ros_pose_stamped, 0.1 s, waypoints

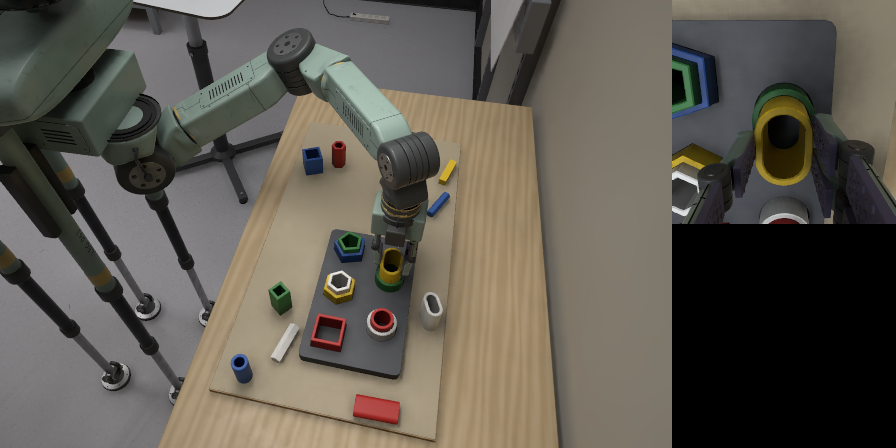R 742 -115 92, 1 0 -100, 100 -5 1, 39. Base. Camera 724 -618 820, -10 61 -79, 98 17 0
pose: {position: {x: 0.7418, y: -0.1147, z: 0.0922}, orientation: {x: 0.723, y: 0.690, z: 0.003, w: 0.002}}
gripper: {position: 0.0390}
base: {forward: 0.0000, left: 0.0000, turn_left: 0.000}

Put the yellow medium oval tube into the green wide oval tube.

pose: {position: {x: 0.7418, y: -0.1147, z: 0.0818}, orientation: {x: 0.722, y: 0.692, z: 0.000, w: -0.001}}
gripper: {position: 0.0312}
base: {forward: 0.0006, left: -0.0005, turn_left: 0.000}
